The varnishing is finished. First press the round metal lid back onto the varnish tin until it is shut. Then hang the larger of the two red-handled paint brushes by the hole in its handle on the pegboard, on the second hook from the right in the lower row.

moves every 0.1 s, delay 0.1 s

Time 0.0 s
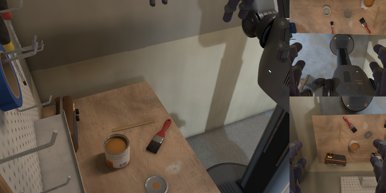C543 R506589484500600500538500408151t522413676i522587676m478587676r478413676e589555542 L565570378500600500462500592151t522588676i522412676m478412676r478588676e650552335

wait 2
L500500498
L500501496500499501500
L500502493501498502500
L500502490501498502500
L500502487501498502500
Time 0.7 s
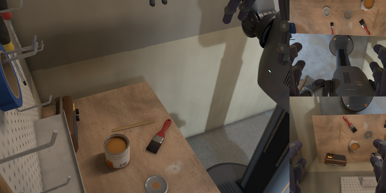C543 R506589484500600500538500408151t522413676i522587676m478587676r478413676e589555542 L565571376498600501460499592151t522588676i522412676m478412676r478588676e651553334

L499503486501497503500e511503495
L499505483501496504500e514503494
L500505481502496504500e515505491
L500506479502496504500e515507490
L500508476502495505500e516509489
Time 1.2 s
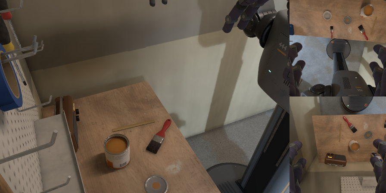C543 R506589484500600500538500408151t522413676i522587676m478587676r478413676e589555542 L564573368492600503455493589151t522588676i522412676m478412676r478588676e657555330

L500509474503494505500e518511488
L500511473503495505500e519512487
L501512473503495506500e520514487
L501514473504495506500e520516486
L501515472504495506500e520518486
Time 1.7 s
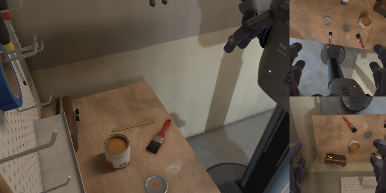C543 R506589484500600500538500408151t522413676i522587676m478587676r478413676e589555542 L564579353481598508447483583151t522588676i522412676m478412676r478588676e667561323

L501517472504494507500e521520486
L500520473505495507500e521522485
L500522475505496507500e520524485
L499524476505496507500e519527486
L498526480506496507500e518529487
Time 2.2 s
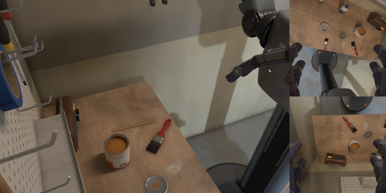C543 R506589484500600500538500408151t522413676i522587676m478587676r478413676e589555542 L563590339468594515443469576151t522588676i522412676m478412676r478588676e678573315

L497527483507496507500e517530487
L496528487507497507500e516532487
L496530491507499508500e515535488
L495533497506500507500e512538488
L494538503505501506500e508538489
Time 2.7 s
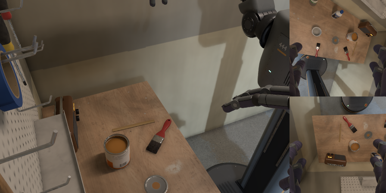C543 R506589484500600500538500408151t522413676i522587676m478587676r478413676e589555542 L561605332454585525445451568151t522588676i522412676m478412676r478588676e687590308

L495546510503504505500e506538491
L497553519499508504500e504539492
L498557525496510503500e500542492
L495556524496510504500e496541493
L489551515496508505500e493537494
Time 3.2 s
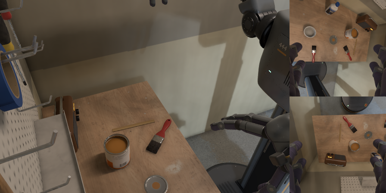C543 R506589484500600500538500408151t522413676i522587676m478587676r478413676e589555542 L558633341451581531458447574151t522588676i522412676m478412676r478588676e689612303

L483545504495505505500e490534495
L479544496495502505500
L474541495495502506500
L473541497495503505500e483531498
L473539502494503505500e482526499
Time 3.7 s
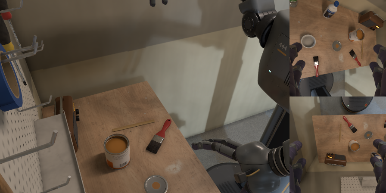C543 R506589484500600500538500408151t522413676i522587676m478587676r478413676e589555542 L547658342446579529470450581151t522588676i522412676m478412676r478588676e684632301

L474538507493504505500e482523500
L475537513493505505500e481522501
L475535516492506505500e477521502
L476534519492507505500e478519502
L477532522492507505500e478515502
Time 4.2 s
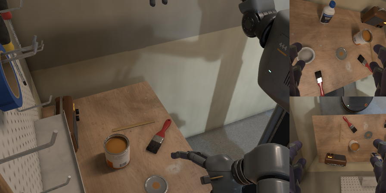C543 R506589484500600500538500408151t522413676i522587676m478587676r478413676e589555542 L533678348442577525484459590151t522588676i522412676m478412676r478588676e672646301

L479529525492507505500e477514503
L480526526492508505500e477513504
L482524527492509505500e478511504
L484521527492509505500e479509504
L485520527492508505500e479508504
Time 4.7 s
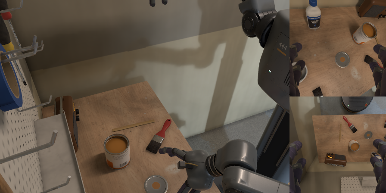C543 R506589484500600500538500408151t522413676i522587676m478587676r478413676e589555542 L521693363438575523502473596151t522588676i522412676m478412676r478588676e659653303

L487518527492508505500e480507504
L489516526493508505500e482505504
L491514525494508504500e483504504
L492512523494507504500e484503504
L493511521494507504500e485503504
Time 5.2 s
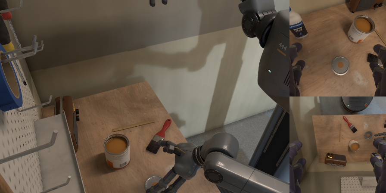C543 R506589484500600500538500408151t522413676i522587676m478587676r478413676e589555542 L515702378435573522519487597151t522588676i522412676m478412676r478588676e648657306

L494509519495506504500e487502504
L496508517495505503500e489501503
L497506513496505502500e490500503
L498505511497504502500e492501503
L498504509498503502500e494501502
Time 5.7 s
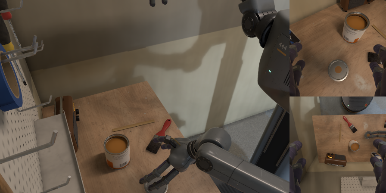C543 R506589484500600500538500408151t522413676i522587676m478587676r478413676e589555542 L512707387434571523530498595151t522588676i522412676m478412676r478588676e641658308

L499502506499502501500
L499501503499501501500
L500500501
hold
hold
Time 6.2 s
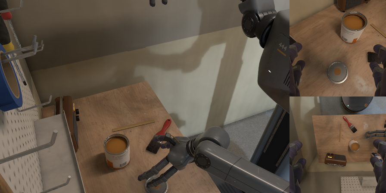C543 R506589484500600500538500408151t522413676i522587676m478587676r478413676e589555542 L511708389433570523532500595151t522588676i522412676m478412676r478588676e639658308

L500502500t500499500i500501500m500501500r500499500
L500515500t500491500i500509500m500509500r500491500
L501529500t500488500i500512500m500512500r500488500
L501535500t500489500i500511500m500511500r500489500
L501536500t500492500i500511500m500511500r500489500
L501536500500500500500t500495500i500511500m500511500r500489500
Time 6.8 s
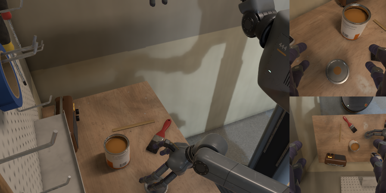C543 R506589484500600500538500408151t522413676i522587676m478587676r478413676e589555542 L511718389433571523532500595133t522576676i522424676m478424676r478576676e640662310

L502536500t500495500i500510500m500510500r500490500
L502535500t500494500i500504500m500504500r500496500
L501533500t500493500i500503500m500503500r500497500
L501526500t500498500i500509500m500509500r500491500
L501517500t500501500i500502500m500502500r500499500
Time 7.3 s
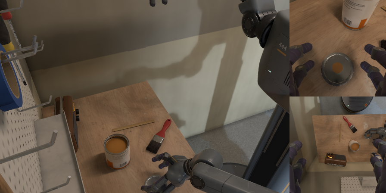C543 R506589484500600500538500408151t522413676i522587676m478587676r478413676e589555542 L512737389433571523532500595112t522566676i522435676m478435676r478565676e640668313

L501510500t500499500i500504500m500504500r500496500
L500507500i500496500m500496500r500503500
Lm500497500
Li500497500r500503500
Lt500499500
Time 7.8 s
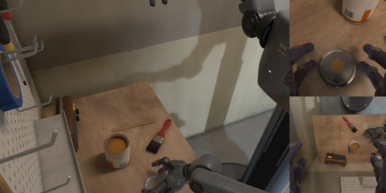C543 R506589484500600500538500408151t522413676i522587676m478587676r478413676e589555542 L512743389433571523532500595107t522564676i522438676m478438676r478562676e640670314

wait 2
L500501500
L500503500
L500504500
L500504499500500499500
L500504499
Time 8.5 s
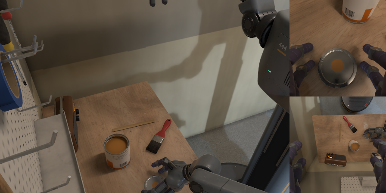C543 R506589484500600500538500408151t522413676i522587676m478587676r478413676e589555542 L512744389433571523532500595108t522564676i522437676m478437676r478563676e640670315

L500505499
L500500500500500500500
hold
hold
hold
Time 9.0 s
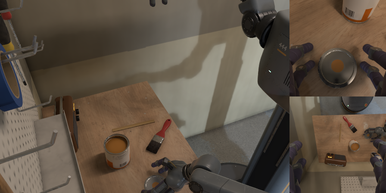C543 R506589484500600500538500408151t522413676i522587676m478587676r478413676e589555542 L512744389433571523532500595108t522564676i522437676m478436676r478564676e640670315

hold
hold
L501500500t500495500i500503500m500504500r500496500
Lt500487500i500511500m500511500r500489500
Li500511500m500511500r500489500
Li500511500m500512500r500488500
